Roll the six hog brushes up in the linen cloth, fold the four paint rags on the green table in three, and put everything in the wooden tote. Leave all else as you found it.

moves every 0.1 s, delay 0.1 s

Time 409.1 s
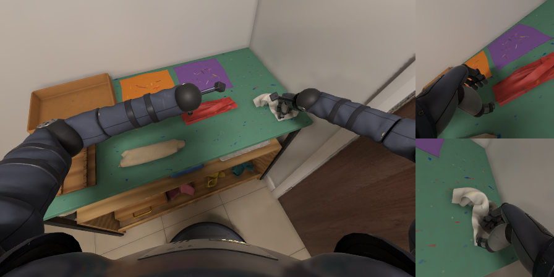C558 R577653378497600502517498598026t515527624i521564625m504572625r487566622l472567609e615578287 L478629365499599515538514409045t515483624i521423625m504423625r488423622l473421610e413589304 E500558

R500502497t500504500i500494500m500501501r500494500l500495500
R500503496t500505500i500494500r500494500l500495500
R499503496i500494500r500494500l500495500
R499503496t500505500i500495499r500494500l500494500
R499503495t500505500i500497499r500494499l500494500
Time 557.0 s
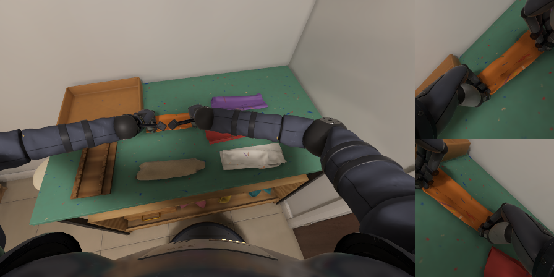C558 R484654362495600508474491596000t513544624i521549625m502549626r487547622l472549609e568592308 L443654357503599510499510400000t514459625i520449626m502453625r488453622l472451609e380578284 E500558

hold
hold
hold
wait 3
R500500501 L498502500
R500498501 L498500501
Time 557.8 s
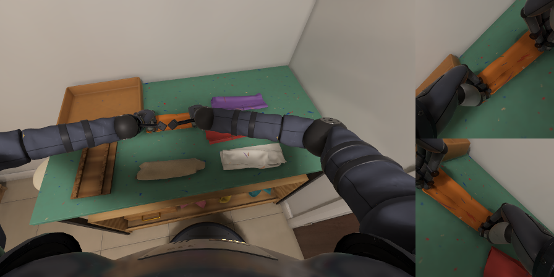C558 R484654362496600508474491596000t513544624i521550625m502549626r487547622l472549609e568592308 L443654357503599510499510400000t514457624i521449626m503455624r488453622l472451609e380578284 E500558

R500496501 L498497501
R500494502 L499495501
R501492501 L499493501e499494502
R501493500 L499493500
R501494501 L499494500
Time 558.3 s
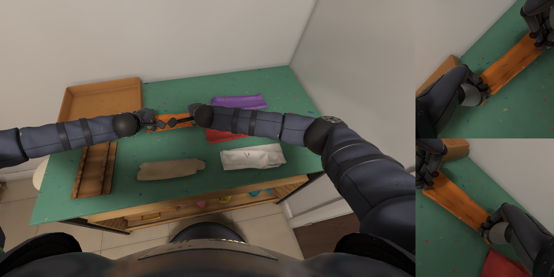C558 R484651362496600508474491596000t513544624i521550625m502549626r487547622l472549609e569591308 L443652357502600509499509400000t514456624i521449626m503455624r488453622l472451609e379576284 E500558

R500495501 L499495500
R500496500 L499496501
R501497500 L500497501
L500498500
hold
